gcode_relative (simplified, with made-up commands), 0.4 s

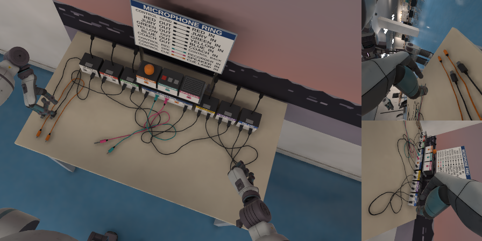R 562 -440 216, 63 -34 -70, 48 87 1, 11, tips 21 35 153, 23 80 155, 9 54 92. L 555 463 127, 8 -65 -75, 97 21 -8, 16, tips 22 -32 153, 23 -83 154, 8 -54 93. Base. Camera 218 -181 1477, 34 5 -94, 34 -94 7

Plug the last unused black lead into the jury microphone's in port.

T1 G91 G1 X-0.4 Y-0.7 Z0.5 A-0.4 B0.1 C-0.4 S10.9
T2 G91 G1 X1.8 Y-0.1 Z-10.4 A0.8 B0.5 C-14.9 S16.1
